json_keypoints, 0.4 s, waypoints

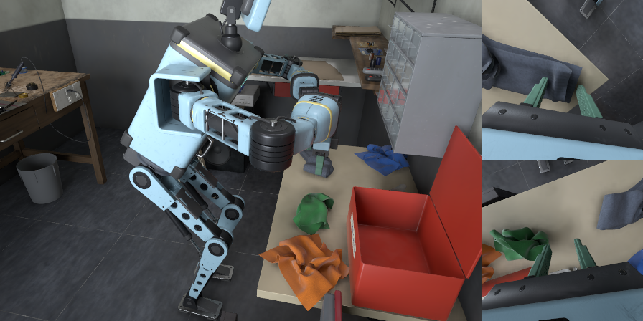R 459 -147 113, 1 9 -100, 8 99 9, 45. L 399 201 14, 4 -5 -100, -46 89 -6, 56. Base. Camera 430 -1146 672, -19 85 -49, 97 22 0
{"right": {"points": [457.7, -158.6, 232.3, 456.2, -179.5, 109.8, 461.3, -115.2, 115.9]}, "left": {"points": [394.6, 206.9, 134.2, 381.3, 234.9, 12.1, 416.5, 167.3, 16.7]}, "base": [0.0, 0.0, 0.000]}

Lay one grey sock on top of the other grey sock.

{"right": {"points": [458.3, -157.6, 231.9, 456.6, -178.9, 109.4, 461.7, -114.5, 115.4]}, "left": {"points": [396.3, 203.8, 133.1, 392.3, 213.3, 12.2, 409.3, 181.3, 14.5]}, "base": [0.0, 0.2, 0.000]}
